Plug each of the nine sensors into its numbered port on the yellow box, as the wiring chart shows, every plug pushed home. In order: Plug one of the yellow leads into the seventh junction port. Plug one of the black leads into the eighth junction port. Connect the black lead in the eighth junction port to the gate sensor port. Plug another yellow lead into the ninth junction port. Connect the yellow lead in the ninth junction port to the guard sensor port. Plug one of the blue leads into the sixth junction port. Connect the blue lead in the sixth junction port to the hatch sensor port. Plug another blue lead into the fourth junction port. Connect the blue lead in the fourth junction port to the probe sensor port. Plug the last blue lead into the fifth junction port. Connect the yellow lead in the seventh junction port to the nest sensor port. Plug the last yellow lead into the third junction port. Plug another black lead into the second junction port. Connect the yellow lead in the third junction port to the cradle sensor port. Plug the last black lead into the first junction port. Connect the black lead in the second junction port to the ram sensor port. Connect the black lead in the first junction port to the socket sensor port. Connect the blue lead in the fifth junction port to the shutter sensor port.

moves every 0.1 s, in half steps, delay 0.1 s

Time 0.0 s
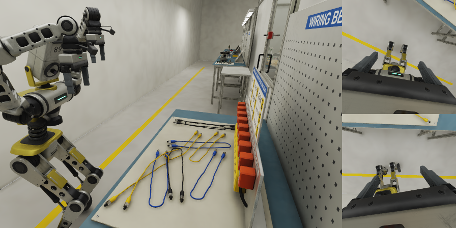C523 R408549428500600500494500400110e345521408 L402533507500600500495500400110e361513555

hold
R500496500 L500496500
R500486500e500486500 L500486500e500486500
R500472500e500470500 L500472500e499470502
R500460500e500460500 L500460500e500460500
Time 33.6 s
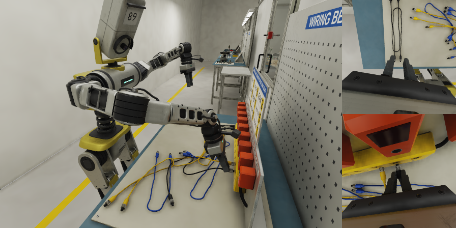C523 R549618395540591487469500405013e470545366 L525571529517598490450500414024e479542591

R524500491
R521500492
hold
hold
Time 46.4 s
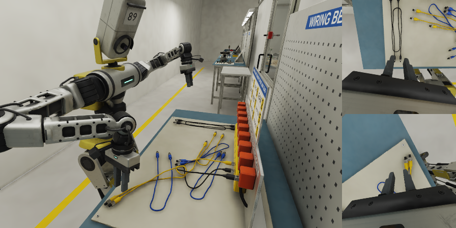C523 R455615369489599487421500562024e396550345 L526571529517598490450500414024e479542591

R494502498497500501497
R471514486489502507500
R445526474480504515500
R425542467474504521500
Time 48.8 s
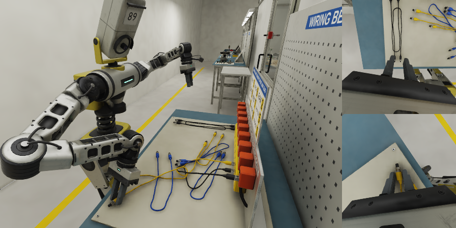C523 R448633371473590467423500564021e408568345 L526571529517598490450500414024e479542591

hold
hold
R503504499
hold
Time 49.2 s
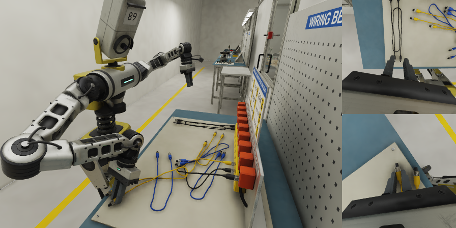C523 R448633372473590467423500564014e408568345 L526571529517598490450500414024e479542591

hold
hold
hold
hold
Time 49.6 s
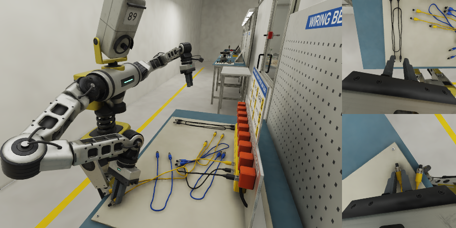C523 R448633372473591467423500564014e408568345 L526571529517598490450500414024e479542591

hold
R508476501511482493500
R516450503521462486500
R523436507531446483500
R530434512537434485500
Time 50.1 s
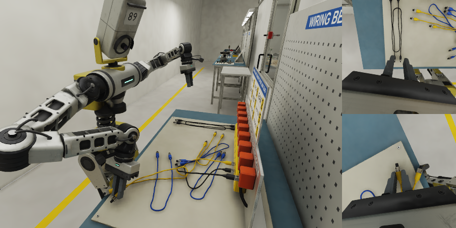C523 R450626372484595473413499549014e404561344 L526571529517598490450500414024e479542591

R544434514540428488500
R560434517536428493500
R584440519524432497500
R605450520508438501500
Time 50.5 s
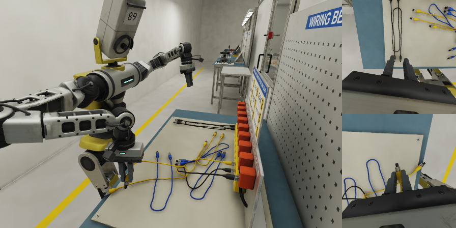C523 R461611375500600496400500499014e396548345 L526571529517598490450500414024e479542591

R619462516486440498500e644600498
R626466514471442491500e648562510
R626462514471444486500e632512516
R625458516475444486500e610484517
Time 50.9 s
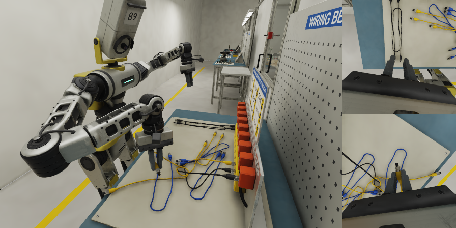C523 R487603379506599488411500455014e423565344 L526571529517598490450500414024e479542591

R623454515480444485500e594470520
R623458517484444484500e580472524
R620484518486446485500e565490526
R616522519489448484500e552512527
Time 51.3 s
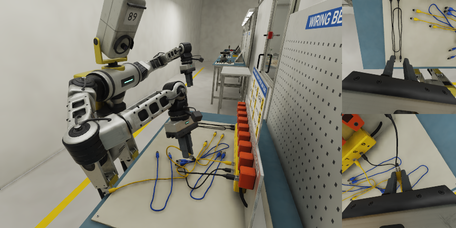C523 R516594384525595481440500420014e448560351 L526571529517598490450500414024e479542591

R600564516492456485500e531534523
R582590512494464487500e517546520
R565592507495474490500
R556578502496482492500
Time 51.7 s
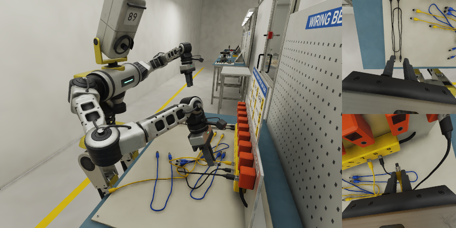C523 R533607386537592485463500407014e453566355 L526571529517598490450500414024e479542591

R548562495499490496500
R539548490
R522528490
hold
